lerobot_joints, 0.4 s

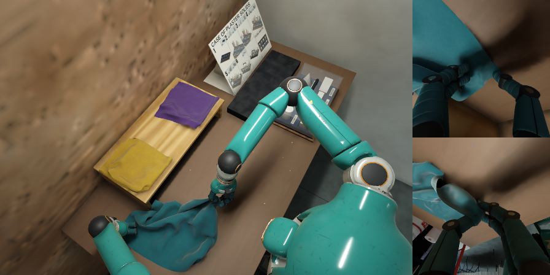R joints 99 51 -90 115 -86 59 37, 381 -32 122, -1 25 -97, -69 -70 -18, 0, tips 0 -1 145, 12 4 147, -12 3 146. L joints 90 36 -105 36 -56 62 56, 642 240 20, 8 -13 -99, 70 71 -4, 41, tips 0 30 145, 12 -29 146, -12 -28 146. Torso joints 478. Base. Camera 216 242 1121, 31 -41 -86, -83 -55 -4
{"right_j1.pos": 98.8, "right_j2.pos": 51.1, "right_j3.pos": -89.8, "right_j4.pos": 115.4, "right_j5.pos": -85.9, "right_j6.pos": 58.7, "right_j7.pos": 36.6, "right_grip.pos": 0, "right_thumb_x.pos": 0.0, "right_thumb_y.pos": -1.4, "right_thumb_z.pos": 144.7, "right_index_x.pos": 11.5, "right_index_y.pos": 3.5, "right_index_z.pos": 147.1, "right_middle_x.pos": -11.5, "right_middle_y.pos": 2.7, "right_middle_z.pos": 146.5, "left_j1.pos": 89.8, "left_j2.pos": 35.9, "left_j3.pos": -105.1, "left_j4.pos": 36.0, "left_j5.pos": -55.7, "left_j6.pos": 61.6, "left_j7.pos": 56.2, "left_grip.pos": 32, "left_thumb_x.pos": 0.0, "left_thumb_y.pos": 29.6, "left_thumb_z.pos": 145.3, "left_index_x.pos": 11.5, "left_index_y.pos": -28.6, "left_index_z.pos": 146.3, "left_middle_x.pos": -11.5, "left_middle_y.pos": -28.3, "left_middle_z.pos": 146.4, "t1.pos": 478.4, "forward.pos": 0.0, "left.pos": 0.0, "turn_left.pos": 0.0}

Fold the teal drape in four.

{"right_j1.pos": 98.8, "right_j2.pos": 51.1, "right_j3.pos": -89.8, "right_j4.pos": 115.3, "right_j5.pos": -85.8, "right_j6.pos": 58.8, "right_j7.pos": 36.5, "right_grip.pos": 0, "right_thumb_x.pos": 0.0, "right_thumb_y.pos": 22.2, "right_thumb_z.pos": 129.5, "right_index_x.pos": 11.5, "right_index_y.pos": -17.6, "right_index_z.pos": 135.6, "right_middle_x.pos": -11.5, "right_middle_y.pos": -16.6, "right_middle_z.pos": 135.8, "left_j1.pos": 89.0, "left_j2.pos": 34.9, "left_j3.pos": -104.9, "left_j4.pos": 34.3, "left_j5.pos": -55.6, "left_j6.pos": 61.6, "left_j7.pos": 55.5, "left_grip.pos": 32, "left_thumb_x.pos": 0.0, "left_thumb_y.pos": 29.1, "left_thumb_z.pos": 145.4, "left_index_x.pos": 11.5, "left_index_y.pos": -28.9, "left_index_z.pos": 146.3, "left_middle_x.pos": -11.5, "left_middle_y.pos": -28.4, "left_middle_z.pos": 146.6, "t1.pos": 478.4, "forward.pos": -0.2, "left.pos": -0.1, "turn_left.pos": 0.0}
